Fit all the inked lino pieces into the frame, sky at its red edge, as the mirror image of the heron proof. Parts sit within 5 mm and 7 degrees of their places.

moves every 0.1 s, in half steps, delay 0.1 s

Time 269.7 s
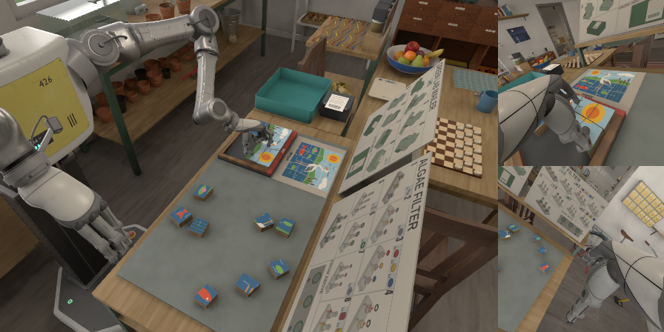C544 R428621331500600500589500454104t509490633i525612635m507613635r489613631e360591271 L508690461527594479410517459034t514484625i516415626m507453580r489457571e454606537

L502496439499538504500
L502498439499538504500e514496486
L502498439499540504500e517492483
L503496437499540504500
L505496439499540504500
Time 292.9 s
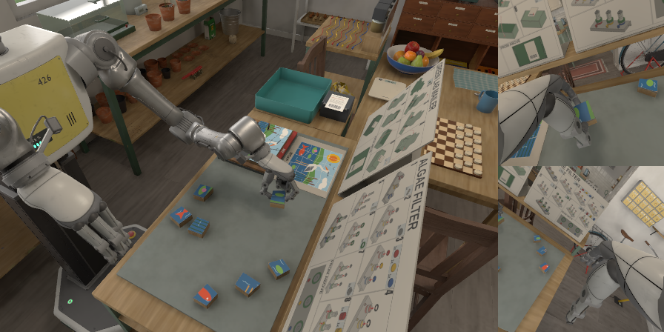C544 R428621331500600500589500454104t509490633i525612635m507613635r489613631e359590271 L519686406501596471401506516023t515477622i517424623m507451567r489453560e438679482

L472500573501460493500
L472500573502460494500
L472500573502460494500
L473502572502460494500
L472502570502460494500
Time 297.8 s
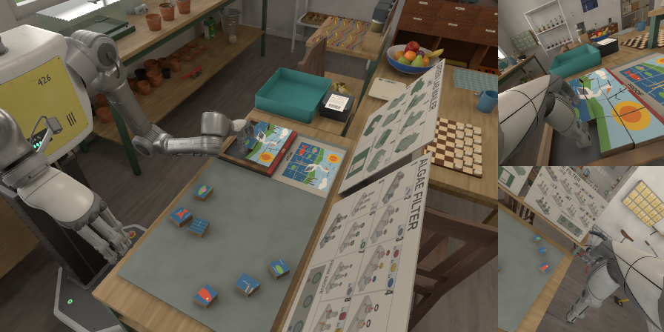C544 R428621331500600500589500454104t509490633i525612635m507613635r489613631e359590271 L498695477532594506463518409023t515477622i517424623m507451567r489453560e402694481

hold
hold
Li501511497
Lt501494499i500505499
L499498504t500501500i501500500
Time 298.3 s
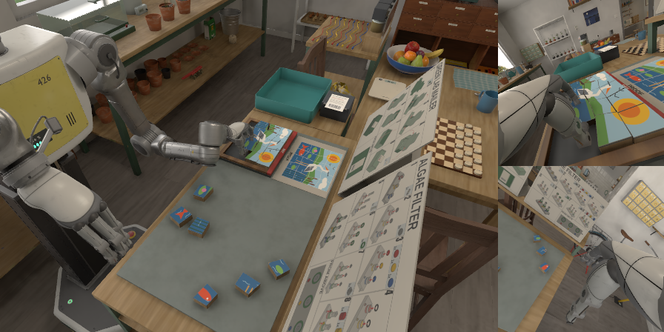C544 R428621331500600500589500454104t509490633i525612635m507613635r489613631e359590271 L498696476536592513464527411023t515477622i517424624m507451567r489453560e400694483

Li501500500
L499498504t500501500i500500499
L500494503t500501500i500499500
L500486503t500501500
L499478502t499504501i499496500
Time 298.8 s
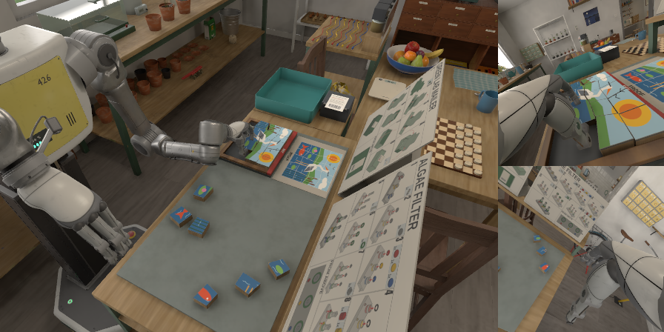C544 R428621331500600500589500454104t509490633i525612635m507613635r489613631e359590271 L498695477536593513464527410026t515479622i517421624m507451567r489453560e401694483

L497474500t500503500m500501504r500502503e516496503
L495478496500504500500t500501500m500502507r500503507
L492484494500510500500m500501509r500503507
L485492484497518500500m500501508r500502507
L477496475496526502500
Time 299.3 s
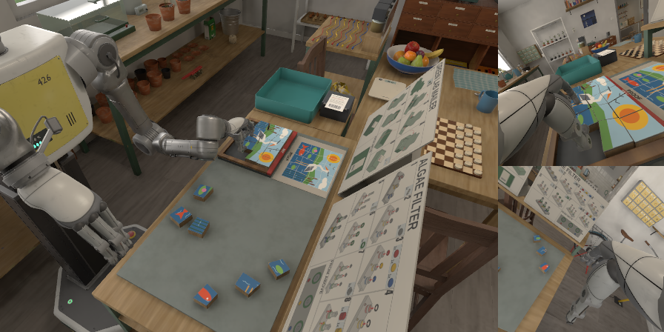C544 R428621331500600500589500454104t509490633i525612635m507613635r489613631e359590271 L497690475536593510458526413029t515481622i516418624m507453577r489456568e401693485

L472498468495532503500m500500503r500500503
L467498464495536503500
L466498463495540503500m500499501r500500501e466498534
L467498462495540503500e469496537
L469498463493540505500m500500501e474494533
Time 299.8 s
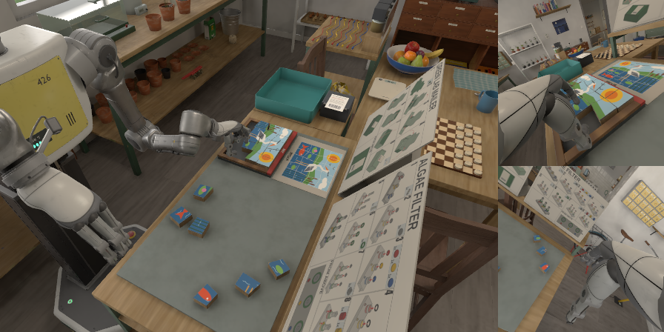C544 R428621330500600500589500454104t509490633i525612635m507613635r489613631e359590271 L490690466535594497434522428029t515481622i516418624m507453580r489457571e393694490

L469498463495540506500e477494533
L470498461495540506500e481492534
L470498461496538505500e486490535
L470498461496538505500
L470498461496540505500
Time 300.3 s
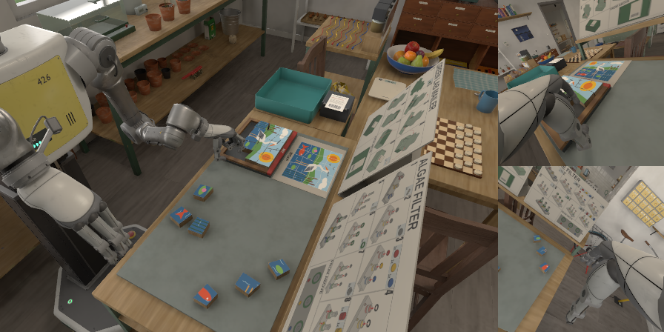C544 R428621331500600500589500454104t509490633i525612635m507613635r489613631e359590271 L481690454526595482411516457029t515481622i516418624m507453580r489457571e387691500

L470500461496540507500
L468498460496540507500
L470498461498538506500
L470498461498538506500
L471502460499540507500e521484534
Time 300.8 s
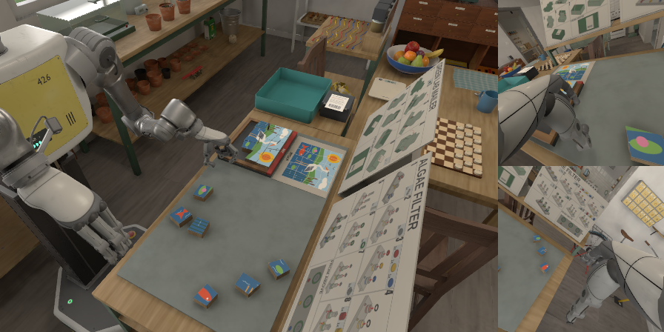C544 R428621331500600500589500454104t509490633i525612635m507613635r489613631e359590271 L473690443512596473401510491029t515481622i516418624m507453580r489457571e387688508

L471504460499540507500e527484533
L471510460499540507500e525486529
L470512458499540507500e526486525
L470510458499538507500e533484523
L473508458500538506500e538486517
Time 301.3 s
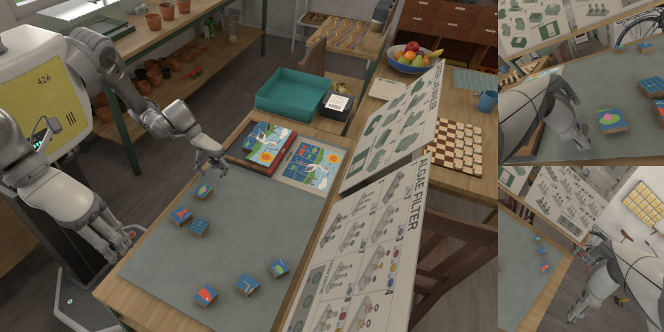C544 R428621331500600500589500454104t509490633i525612635m507613635r489613631e359590271 L464693432496596472403504526029t515481622i516418624m507453580r489457571e393684515

L476504464500532506500e538488511
L481500473502526504500e535490506
L487498481500518503500e526494504
L491498489499512502500
L495498496
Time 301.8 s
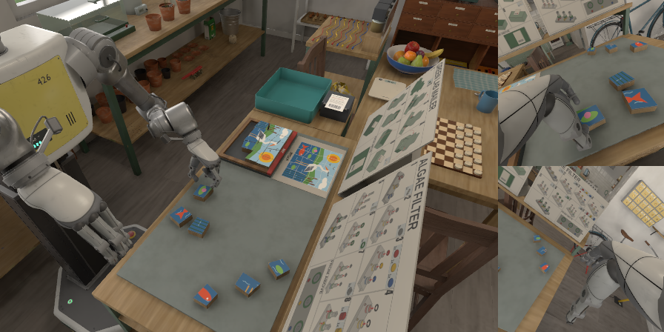C544 R428621331500600500589500454104t509490633i525612635m507613635r489613631e359590271 L460693425488596475411500545029t515481622i516418624m507453580r489457571e400682517

L498498499
hold
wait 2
L498506496502500501500
L495514490
L495520485
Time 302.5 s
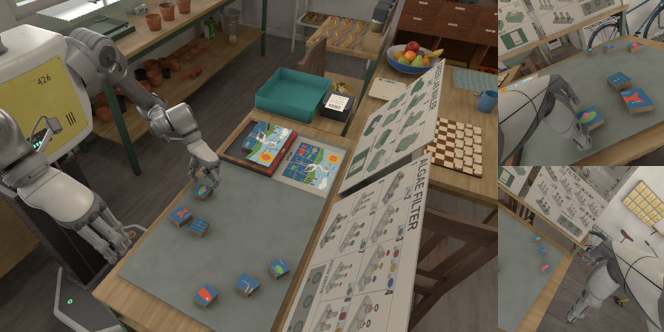C544 R428621331500600500589500454104t509490633i525612635m507613635r489613631e359590271 L459694424487596475411500546029t515481622i516418624m507453580r489457571e400683516

L495522485501502498500
L496522492
L497522500
hold
L499504502
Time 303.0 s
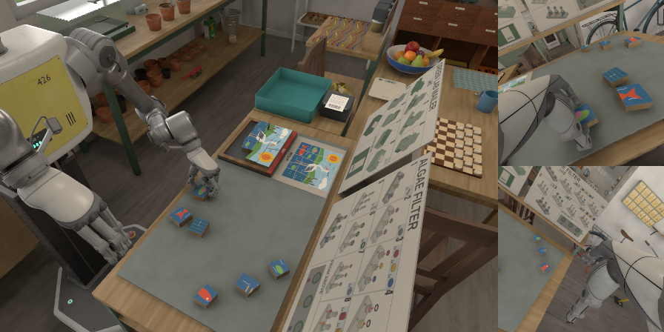C544 R428621331500600500589500454104t509490633i525612635m507613635r489613631e359590271 L459700422487596476412500547029t515481622i516418624m507453580r489457571e398684515

hold
hold
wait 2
Lt500497500i500504500
Lt501494500i501507500
Lt501491500i501510500
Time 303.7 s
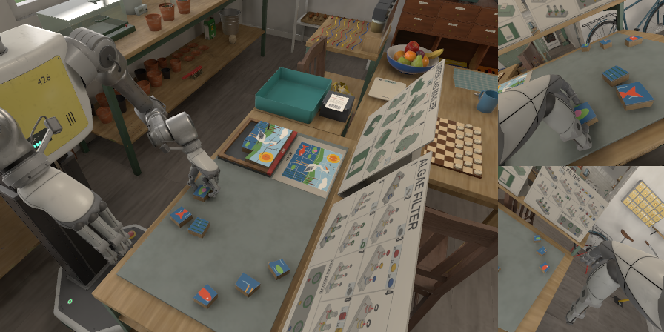C544 R428621331500600500589500454104t509490633i525612635m507613635r489613631e359590271 L459700422487596476412500547027t515480622i517420624m507453580r489457571e398684515

Lt501494500
Lt500499499i501504498m500500499
Lt500495498i501508496m500500497r500500497
Lt500490497i502511495m500500496
Lt500489498r500500497
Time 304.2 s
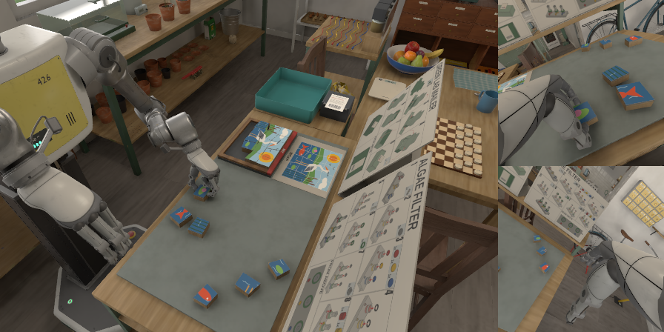C544 R428621331500600500589500454104t509490633i525612635m507613635r489613631e359590271 L459700422487596476412500547024t515479622i517424623m507453578r489457569e398684515

Lt501487498i502511497m500500497r500500497
Lt501487497m500500497r500500497
L499496502t501488497m500500497r500500497
L499492502t501488498m500500497r500499497
L499480502t500489498i501512497m500500497r500499497
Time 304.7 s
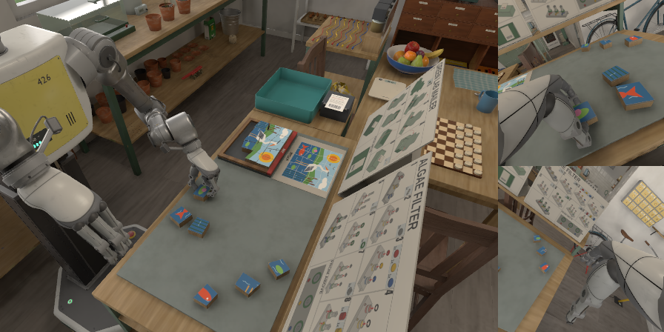C544 R428621331500600500589500454104t509490633i525612635m507613635r489613631e359590271 L459700422487596476412500547023t515477622i518424623m507453573r489457564e398684515

L499462502t500489498m500500497r500499497
L500456503t501489498m500500497
L502468504t501488498i502512496m500499497r500499498
L504480508t501488498
L513476503500500497500t501488498m500499498r500498499e488526453
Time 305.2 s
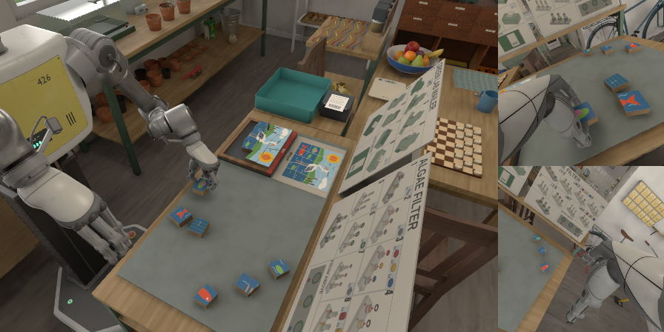C544 R428621331500600500589500454104t509490633i525612635m507613635r489613631e359590271 L459693422487596476412500547023t515478622i517424624m507452569r489455561e402683515

L520470501500500494500t501488498m500499499e436568359
L508482506500500500500t501488498e396580283
L499496526502502504500t501488497e419548326
L514498549t501488497e491508464
L541494572502504501500t501488497e542486562
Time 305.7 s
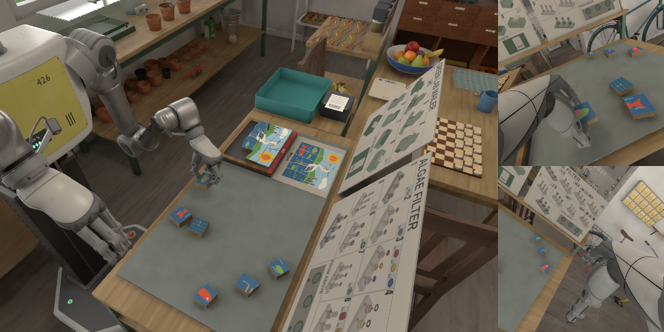C544 R427621330500600500589500454104t509490633i525612635m507613635r489613631e359590271 L463688427487596476412500548023t515477622i517424623m507451568r489453560e388695484

L561496589503504500500t501489498
L566498593501504498500
L564498591501504498500
L563498590501506498500
L563500590e535474551
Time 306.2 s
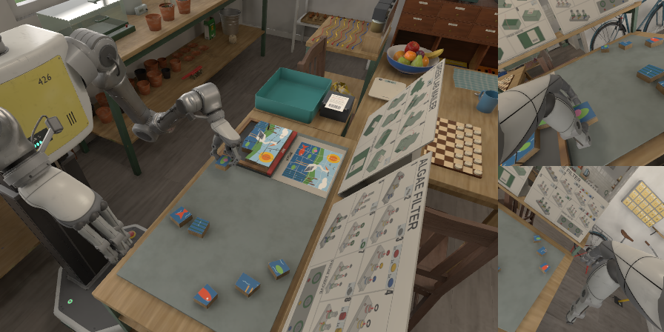C544 R428621331500600500589500454104t509490633i525612635m507613635r489613631e359590271 L479688450486596477415500552024t515477622i517424623m507451568r489453560e399689503

L558500583501504498500e530478542
L548502570
L535502551500502497500
L522504532
L510504516501502498500
